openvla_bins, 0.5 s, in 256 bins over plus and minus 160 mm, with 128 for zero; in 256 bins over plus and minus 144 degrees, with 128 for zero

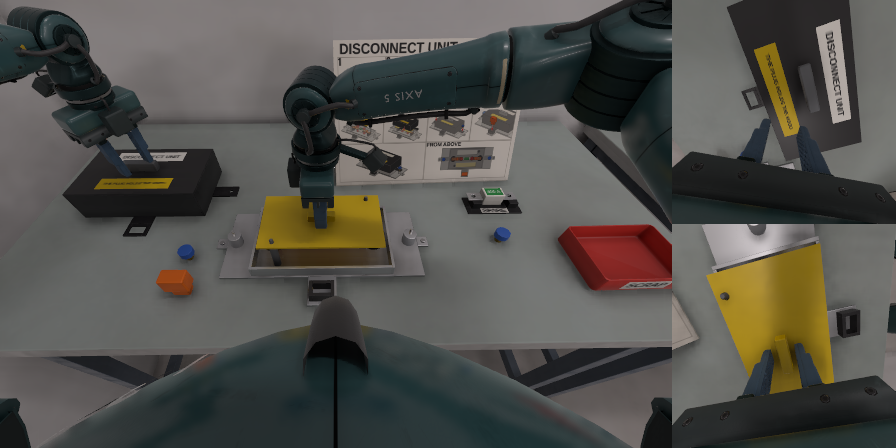R -27 -18 504, 0 64 77, 1 77 -64, 30. L -384 -118 537, -1 64 77, 49 -67 56, 38. Base. Head 0 50. Camera 459, 0 -64 -77

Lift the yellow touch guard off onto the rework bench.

128 128 128 128 128 128 0 178 183 84 128 160 166 87 128 128 128 128 128
